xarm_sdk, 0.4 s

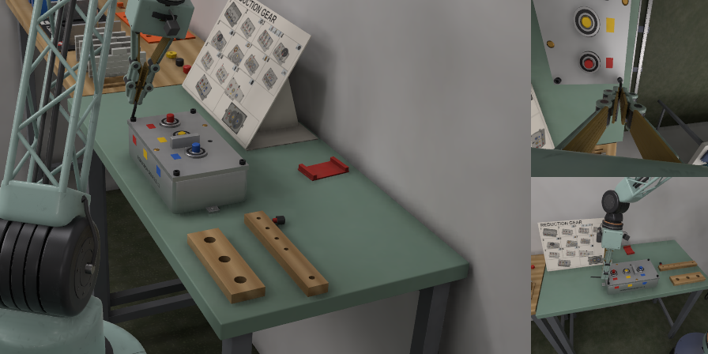R 699 -344 147, 20 21 -96, 5 97 22, 5. Base. Camera -1006 161 869, 80 -39 -46, -41 -91 5
arm.set_servo_cartesian([698.9, -343.6, 146.9, 167.0, 10.4, 174.6])
arm.set_gripper_position(22)
base.move(0.0, 0.0, 0.0)

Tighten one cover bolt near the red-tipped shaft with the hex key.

arm.set_servo_cartesian([696.9, -346.5, 143.7, 167.1, 9.8, 174.7])
arm.set_gripper_position(0)
base.move(0.2, 0.0, 0.0)
